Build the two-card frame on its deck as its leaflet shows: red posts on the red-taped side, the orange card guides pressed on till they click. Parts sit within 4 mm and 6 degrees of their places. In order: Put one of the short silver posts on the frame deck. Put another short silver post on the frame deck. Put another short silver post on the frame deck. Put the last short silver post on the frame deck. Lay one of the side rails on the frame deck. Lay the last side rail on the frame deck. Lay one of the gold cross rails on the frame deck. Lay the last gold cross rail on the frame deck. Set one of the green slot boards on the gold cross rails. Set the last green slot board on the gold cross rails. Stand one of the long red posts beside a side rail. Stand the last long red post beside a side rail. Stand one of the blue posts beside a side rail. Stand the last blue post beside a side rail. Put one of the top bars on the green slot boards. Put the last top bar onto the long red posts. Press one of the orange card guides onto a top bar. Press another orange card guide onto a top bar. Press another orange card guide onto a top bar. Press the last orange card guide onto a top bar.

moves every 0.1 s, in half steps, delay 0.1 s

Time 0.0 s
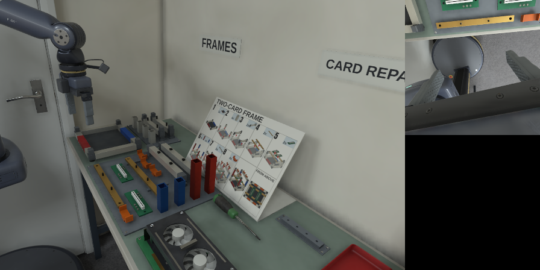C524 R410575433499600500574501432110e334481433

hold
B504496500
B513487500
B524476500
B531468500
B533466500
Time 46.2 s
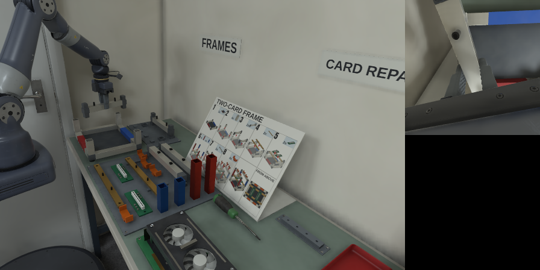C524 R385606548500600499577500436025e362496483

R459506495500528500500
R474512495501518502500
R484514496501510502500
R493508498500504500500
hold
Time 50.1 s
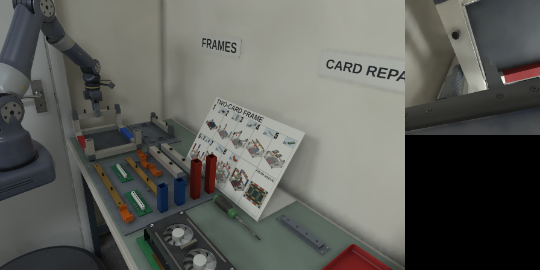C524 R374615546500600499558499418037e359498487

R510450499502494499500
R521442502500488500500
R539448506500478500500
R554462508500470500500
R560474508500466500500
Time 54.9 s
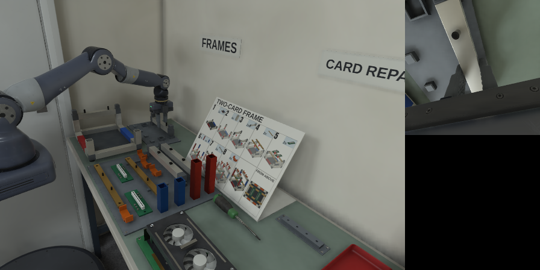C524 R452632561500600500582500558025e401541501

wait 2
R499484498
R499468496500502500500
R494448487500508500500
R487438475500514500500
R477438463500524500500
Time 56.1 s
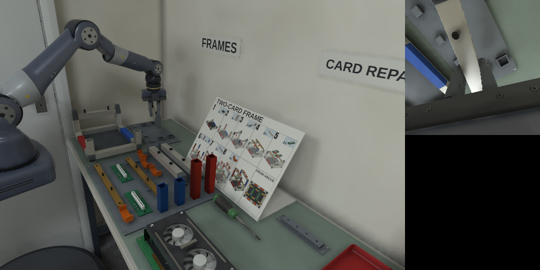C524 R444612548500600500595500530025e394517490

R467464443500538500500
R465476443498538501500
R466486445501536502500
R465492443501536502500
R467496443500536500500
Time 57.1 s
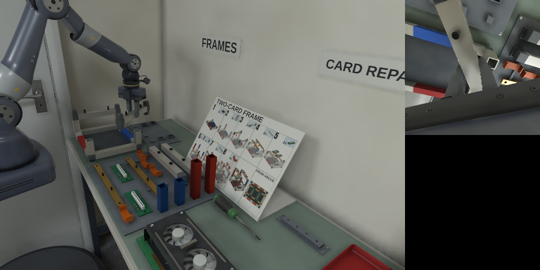C524 R426604518500600499593500462025e379494469

R467498443500536500500
R465498443499536502500
R466498445499536502500
R468498445500536500500
R472504452500532500500
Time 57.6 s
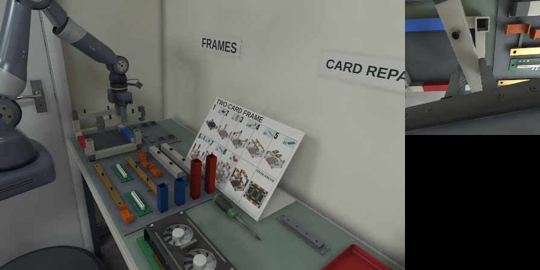C524 R417604503499600499574500433025e373488460

R476508459500526500500
R482514472500518500500
R489516482500510500500
R496510493
R499502496
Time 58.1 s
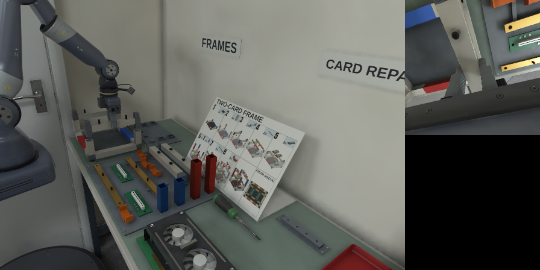C524 R411607494499600499558500419025e370486456

R499498498500500500500
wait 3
R502498499
R502500501
hold
hold
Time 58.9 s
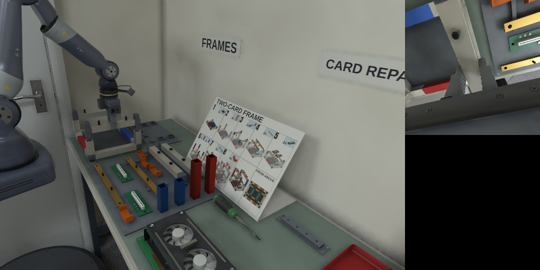C524 R412608494499600499558500419025e370486456

R499498498
hold
R499500498
R499506498
R499510498
R499510498
R499508498
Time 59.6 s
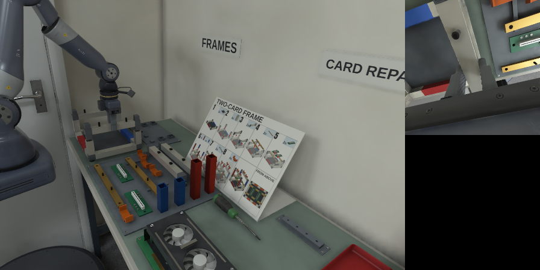C524 R412609494499600499558500419025e371486457

R499510498
R499510498501500498500
R499510498
R499510498
R502510499
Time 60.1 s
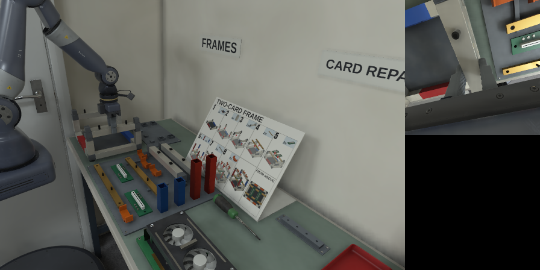C524 R411612494500600500558500419025e372487458

R499510498
R499508498
R500508500
R500510500
hold
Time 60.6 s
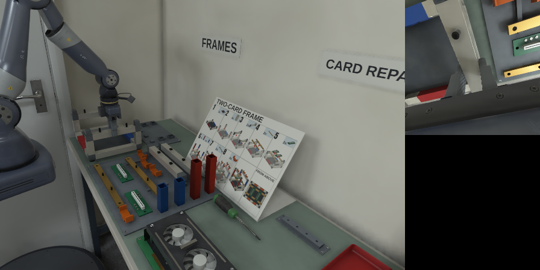C524 R412615494500600500558500419025e374488460

R499498498500500500500
hold
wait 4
R500500500500500500512
hold
hold
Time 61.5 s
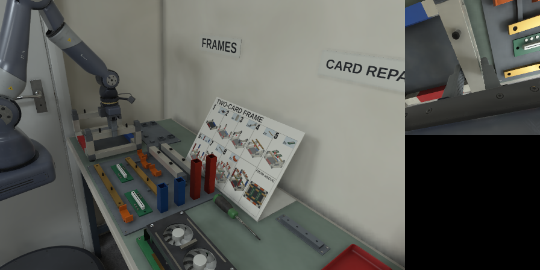C524 R411616494500600499558500419035e374488460

hold
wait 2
R501484498
R501468496
R502454491500496500500
R501446483500488500500
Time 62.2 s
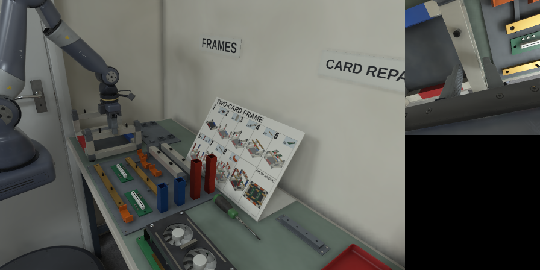C524 R412611493500600499559500419037e373487458

R505450472500478500500
R506462461500470500500
R508478454500466500500
R509488452500462500494
R509502452500462500500
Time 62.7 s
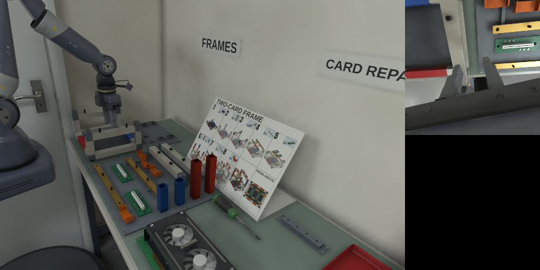C524 R413601484500600500577500436037e365483449

R507514452500462500500
R507524452498462501500
R510528454498464501500
R510530454500464500500
R508530454499464498500
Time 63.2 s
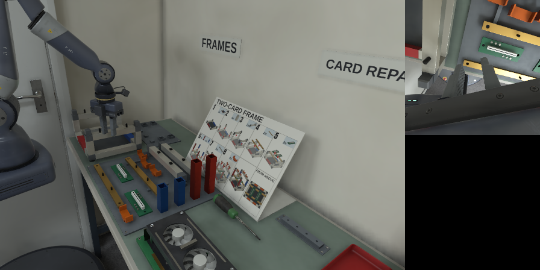C524 R416606472499600500594501466031e367483446

R507530452499462498500
R509528452500462500500
R509528452500464500500
R508530454500464500500
R508530454499462498500
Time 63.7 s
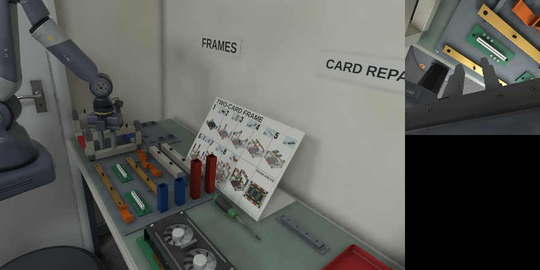C524 R418614459499600500600501500031e374485444

R509530452498462499500
R509530452498462499500
R509530452500462500500
R507530452500462500500
R508530454500464500500
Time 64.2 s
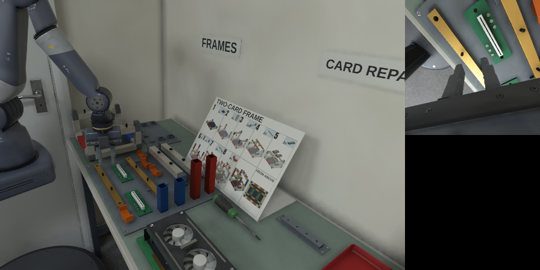C524 R420623446499600500594501535031e383488441

R508530460500468500500
R507532465499472498500
R504530476498480499500
R501524487498490501500
R501512496500496500500
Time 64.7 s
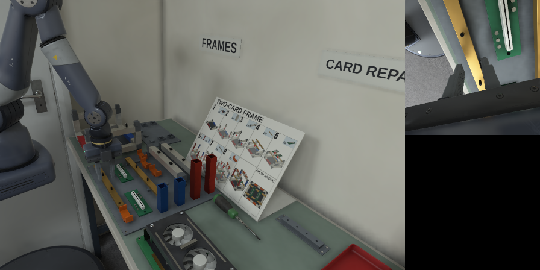C524 R422631438499600500583501556031e392492436

R499504498
hold
hold
R501510502
R501520504500498500500
R501524502
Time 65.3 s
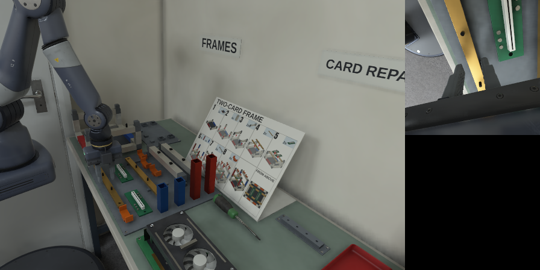C524 R422633437499600500582501558031e395494436

R500520500
R500512500
R500504500
hold
R499500498500500500469
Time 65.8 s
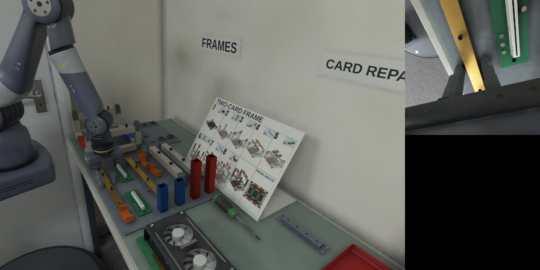C524 R422637437499600500581501558031e400497437

hold
hold
hold
hold
hold
R499486502
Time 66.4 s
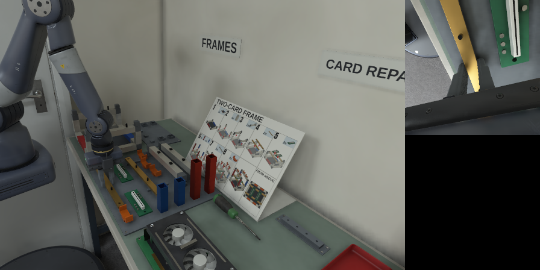C524 R422638437499600500581501558019e400497436

R499468504
R498440509
R496418516
R494404524
R494398529
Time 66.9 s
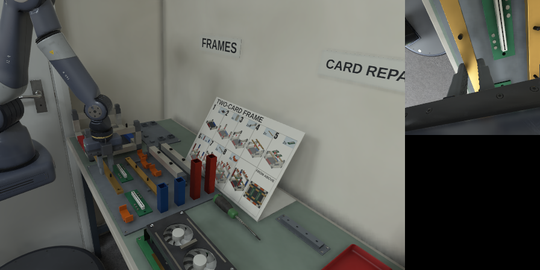C524 R422623440499600500581501558019e388490437

R494398531
R495404533
R492418540
R491440548
R488470568
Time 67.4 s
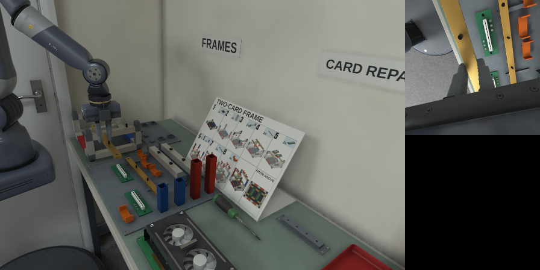C524 R420599450499600500581501558019e362481437

R485490587500500500500
R482502600
R480504605
R481506603
R480506605
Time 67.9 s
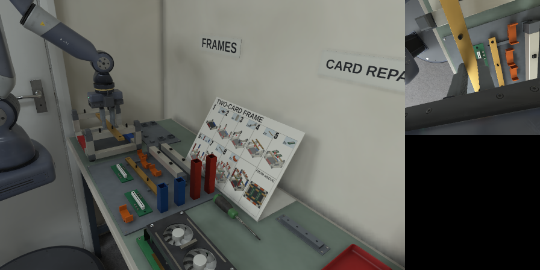C524 R415597474500600499581501558019e361481442

R482504605
R482504605
R482506605
R480506607
R482504605501502502500
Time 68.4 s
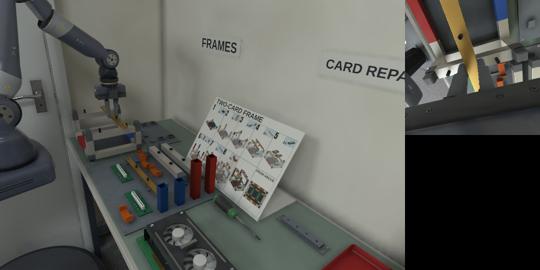C524 R410598503500600499581501558019e366484454

R482504600
R484508590502500499500
R486512575
R492516546
R496518522
